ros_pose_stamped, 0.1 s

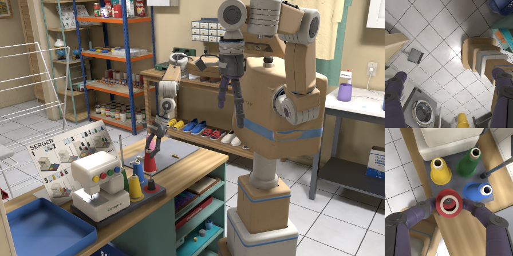R 476 -193 212, 41 11 -91, 26 -97 0, 32, tips 0 -24 145, 0 24 146. L 328 462 614, 0 0 -100, 0 -100 0, 126, tips 0 75 146, 0 -74 147. Base. Camera 609 1259 906, -21 -91 -37, -97 23 -2
right_pose: {position: {x: 0.4759, y: -0.1926, z: 0.2120}, orientation: {x: -0.968, y: -0.128, z: -0.215, w: 0.028}}
right_gripper: {position: 0.0321}
right_thumb: {thumb_x: 0.0000, thumb_y: -0.0244, thumb_z: 0.1450}
right_index: {index_x: 0.0000, index_y: 0.0242, index_z: 0.1460}
left_pose: {position: {x: 0.3284, y: 0.4619, z: 0.6136}, orientation: {x: 1.000, y: 0.000, z: -0.001, w: 0.001}}
left_gripper: {position: 0.1261}
left_thumb: {thumb_x: 0.0000, thumb_y: 0.0746, thumb_z: 0.1460}
left_index: {index_x: 0.0000, index_y: -0.0741, index_z: 0.1465}
base: {forward: 0.0000, left: 0.0000, turn_left: 0.000}

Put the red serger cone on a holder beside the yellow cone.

right_pose: {position: {x: 0.4744, y: -0.1941, z: 0.1918}, orientation: {x: -0.968, y: -0.128, z: -0.215, w: 0.027}}
right_gripper: {position: 0.0175}
right_thumb: {thumb_x: 0.0000, thumb_y: 0.0059, thumb_z: 0.1313}
right_index: {index_x: 0.0000, index_y: -0.0200, index_z: 0.1220}
left_pose: {position: {x: 0.3284, y: 0.4618, z: 0.6136}, orientation: {x: 1.000, y: 0.000, z: -0.001, w: 0.001}}
base: {forward: 0.0001, left: 0.0000, turn_left: 0.000}
